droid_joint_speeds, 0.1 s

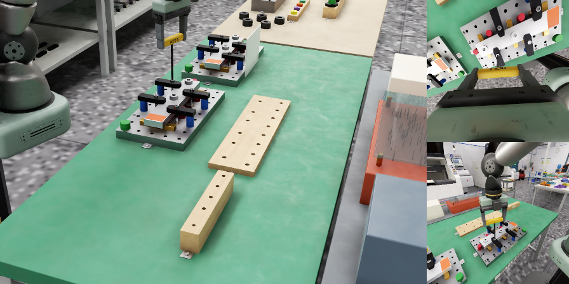R joints 35 10 4 115 0 55 57, 400 -218 1021, 0 1 -100, -100 -4 0, 86. Torso joints 500. Base. Camera -693 -1235 1547, 68 53 -50, 63 -78 3

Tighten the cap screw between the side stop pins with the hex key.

[0.10, -0.04, 0.03, -0.14, 0.00, 0.18, -0.71, 0.31, 0.000, 0.000, 0.000, 0.00]
